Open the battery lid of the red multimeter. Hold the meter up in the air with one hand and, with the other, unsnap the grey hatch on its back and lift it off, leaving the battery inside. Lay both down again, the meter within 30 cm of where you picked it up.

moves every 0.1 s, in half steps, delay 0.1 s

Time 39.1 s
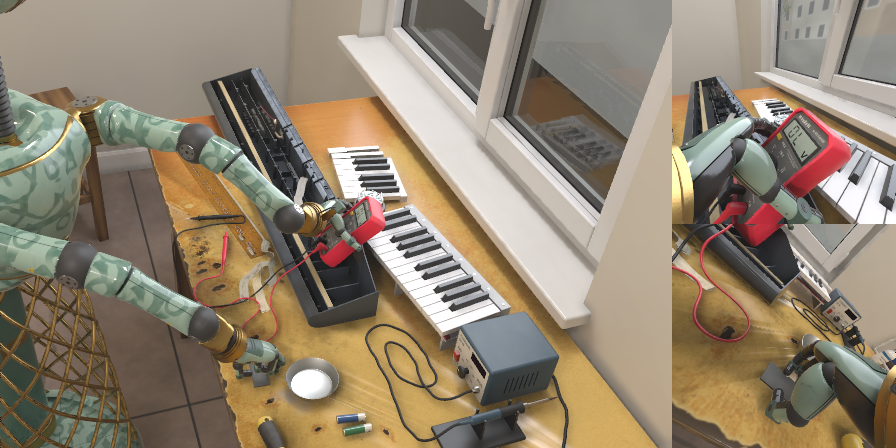C538 R487766475498600507597500523012t514523591i514558592m505538552e416697467 L529736547576565508511500401081t513520598i518401598m503400600e451684538

Rt499495500i499504500
Rt499492500i499507500m500499502
Rt500493500m500499506
R490496499m500499507
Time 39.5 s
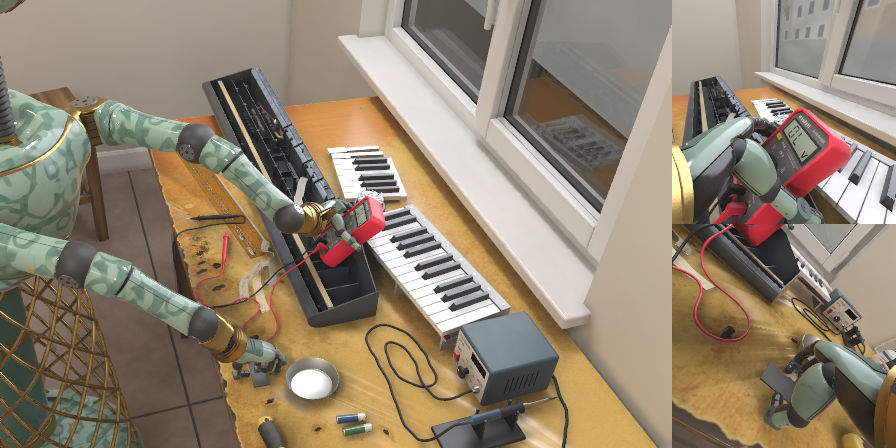C538 R486766475498600507597500523020t513517591i513563592m505537553e416697467 L529736547575565508511500401081t513520598i518401598m503400600e451684538

Rm500500507
hold
R490492499t500499500m500500503 L487494499
R489480500t500499500 L474482498
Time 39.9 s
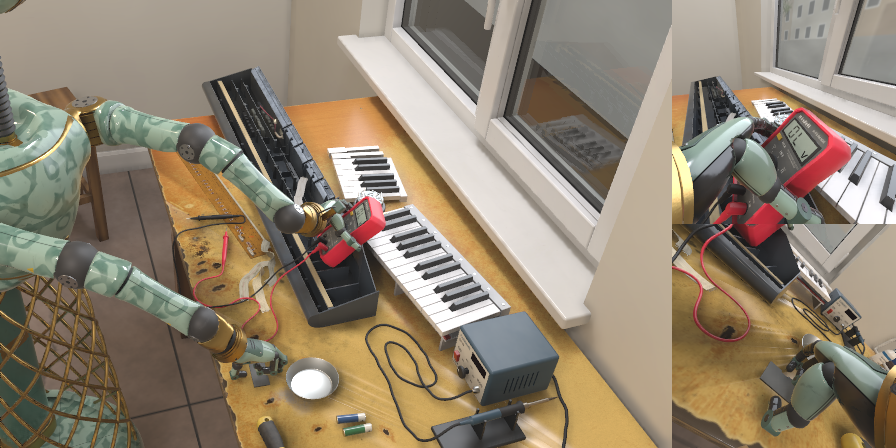C538 R486765474498600507597500523025t513514591i513566592m505537561e416696466 L528736547575565508511500401081t513520598i518401598m503400600e451683538

R489466500 L462468497
R486452500 L452454496
R480442503 L447442494
R473428508 L442432495
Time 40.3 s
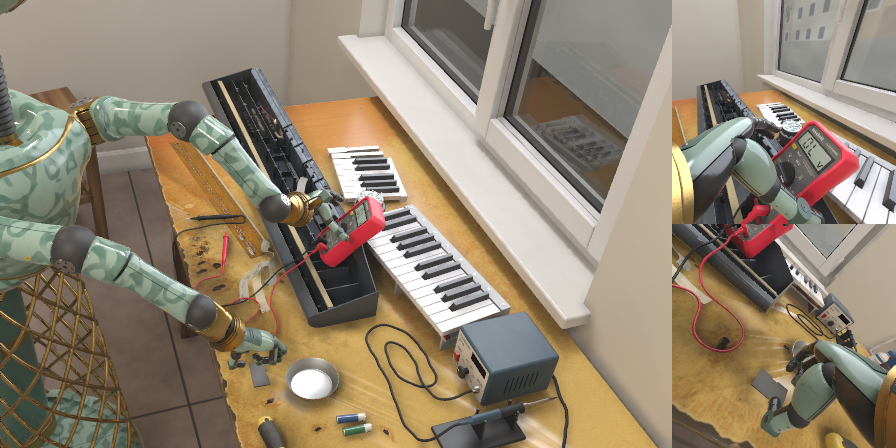C538 R485757475499600507597500523025t513513591i513566592m505536562e416688466 L521728546576565508511500401081t513520598i518401598m503400600e448672537

R469424509 L443428493
R468432511 L452434493
R472450509 L466450495
R483476506 L484474496
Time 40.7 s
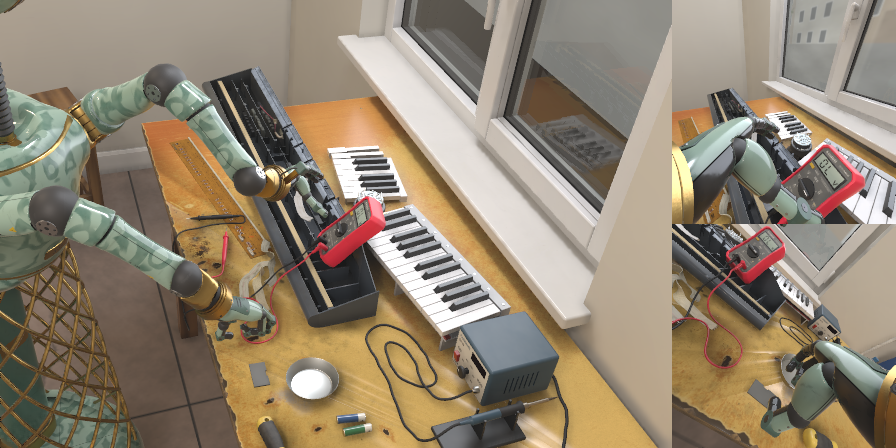C538 R480742477499600506597499523025t513513591i513566592m505536562e412670466 L510713545576565508511500401081t513520598i518401598m503400600e439656538

L496494499
hold
hold
hold
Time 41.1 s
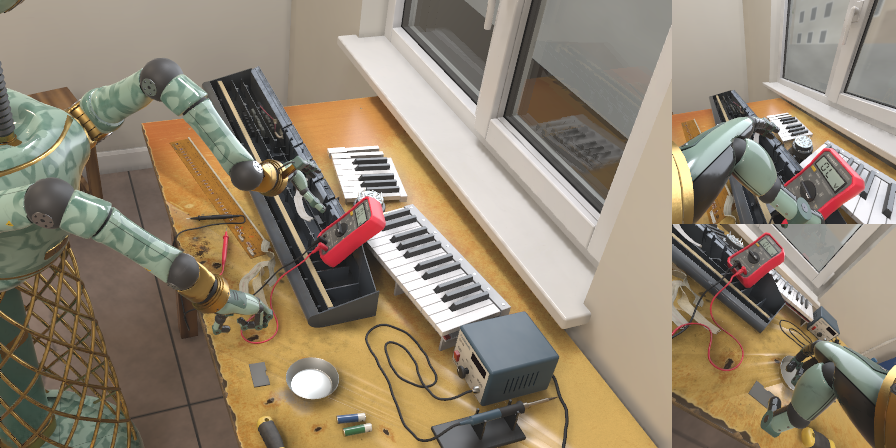C538 R479740478498600507597500523025t513513591i513566592m505536562e411667466 L510712545575565508511500401081t513520598i518401598m503400600e438654538

hold
hold
hold
hold
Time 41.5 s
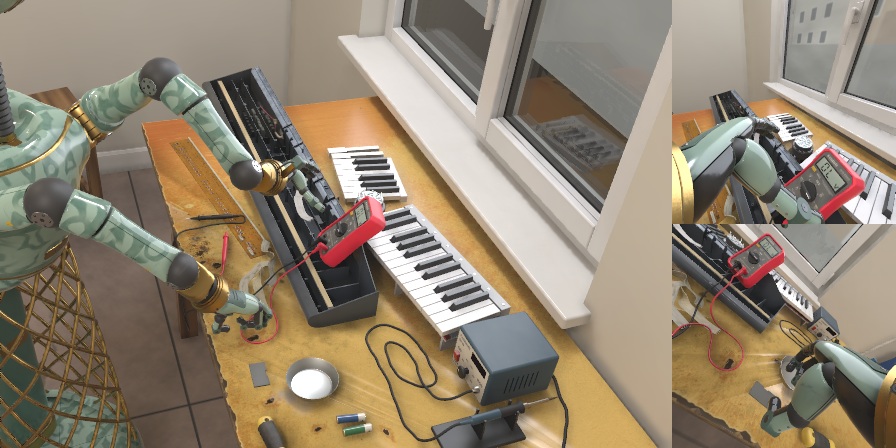C538 R479740478498600507597500523025t513513591i513566592m505536562e411667466 L509712545576565508511500401081t513520598i518401598m503400600e438654538

hold
R496498499
hold
hold
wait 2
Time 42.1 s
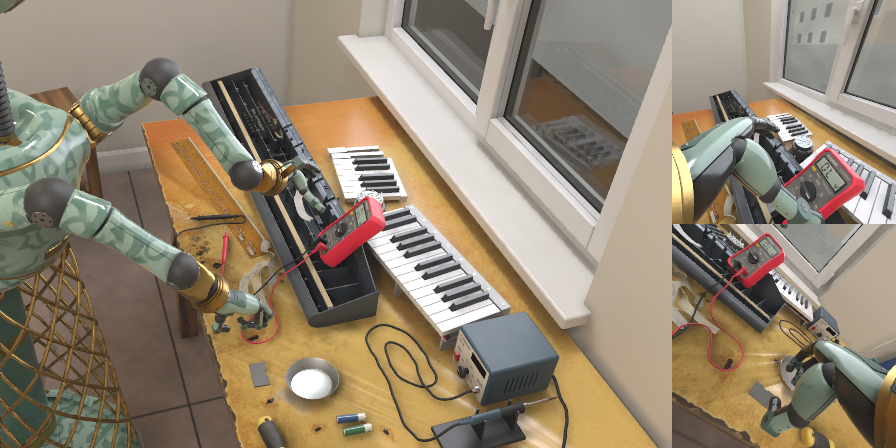C538 R479740478498600507597500523025t513513591i513566592m505536562e411667466 L509712545576565508511500401081t513520598i518401598m503400600e438654538

hold
hold
hold
hold
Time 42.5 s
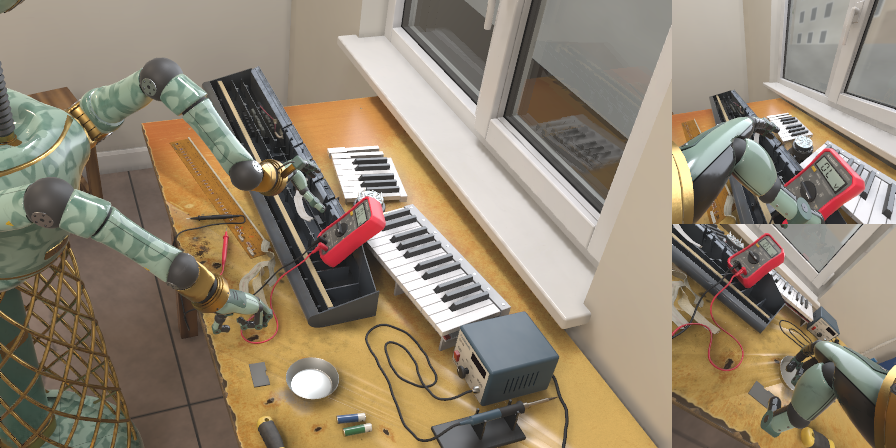C538 R479740478498600507597500523025t513513591i513566592m505536562e411667466 L509712545576565508511500401081t513520598i518401598m503400600e438654538

done
